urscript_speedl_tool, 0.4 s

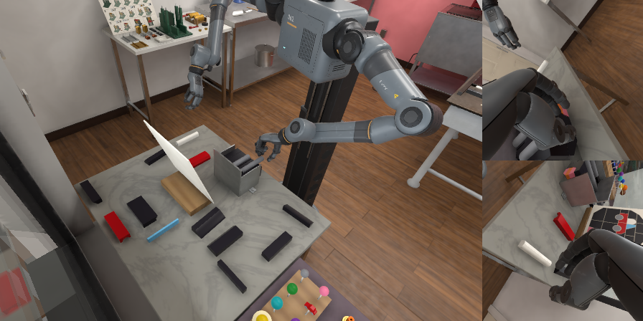R -202 695 1090, -57 82 -7, 44 23 -87, 27, tips 17 25 123, 26 69 125, 6 69 125, -13 40 67. L 145 759 829, -21 97 -13, 68 5 -73, 27, tips 17 -25 123, 25 -69 125, 6 -68 124, -13 -40 67. Base. Camera 854, 4 69 72, 100 -6 0

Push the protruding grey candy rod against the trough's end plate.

speedl(in_tool([0.000, 0.000, 0.000, 0.00, 0.00, 0.00]), a=5) # right
rq_move(181) # right
set_thumb([0.000, 0.000, 0.000]) # right
set_index([0.000, 0.000, 0.000]) # right
set_middle([0.000, 0.000, 0.000]) # right
set_ring([0.000, 0.000, 0.000]) # right
speedl(in_tool([0.036, 0.028, -0.005, 0.00, 0.00, 0.00]), a=5) # left
rq_move(182) # left
set_thumb([0.000, 0.000, 0.000]) # left
set_index([0.000, 0.000, 0.000]) # left
set_middle([0.000, 0.000, 0.000]) # left
set_ring([0.000, 0.000, 0.000]) # left
set_base([0.000, 0.000, 0.000])
